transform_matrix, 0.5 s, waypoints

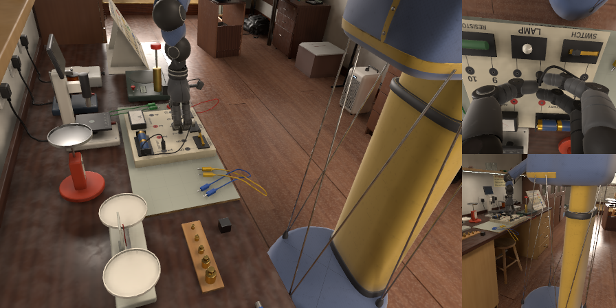R 629 -238 828, 0 1 -100, -13 99 1, 1, tips 0 -13 157, 15 16 160, -15 6 159. Base. Camera 733 730 1431, -24 -77 -59, -97 23 9
matrix: -0.992 -0.128 0.003 0.629 -0.128 0.992 0.012 -0.238 -0.004 0.011 -1.000 0.828; gripper: 0.001; thumb: 0.000 -0.013 0.157; index: 0.015 0.016 0.160; middle: -0.015 0.006 0.159
base: 0.000 0.000 0.000

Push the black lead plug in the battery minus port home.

matrix: -0.992 -0.128 0.004 0.629 -0.128 0.992 0.011 -0.238 -0.005 0.011 -1.000 0.828; gripper: 0.015; thumb: 0.000 -0.020 0.159; index: 0.015 0.018 0.161; middle: -0.015 0.018 0.160
